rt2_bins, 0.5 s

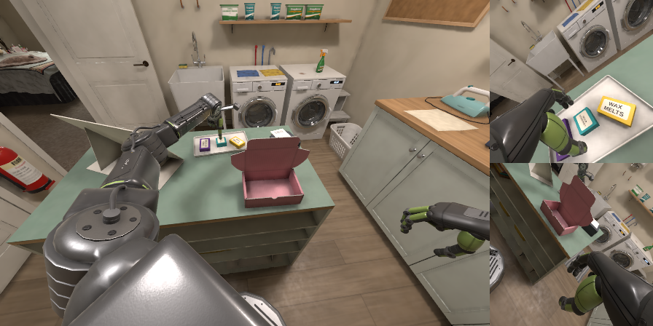R 466 -195 1017, -1 -1 -100, 38 93 -2, 49, tips 15 15 125, 24 79 125, 6 79 125, -10 40 66, -22 39 59. L 581 585 949, 2 0 -100, -69 -73 -1, 77, tips 15 -1 124, 23 -92 125, 6 -93 126, -10 -40 66, -21 -39 59. Base. Head 37 44. Camera 89 51 1417, 57 43 -70, 60 -80 0

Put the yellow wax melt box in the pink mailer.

0 128 128 128 128 128 128 123 128 128 128 128 128 128 128 128 128 128 128 128 128 128 128 134 140 121 127 132 139 51 128 128 128 128 128 128 128 128 128 128 128 128 128 128 128 128 128 128 128 128
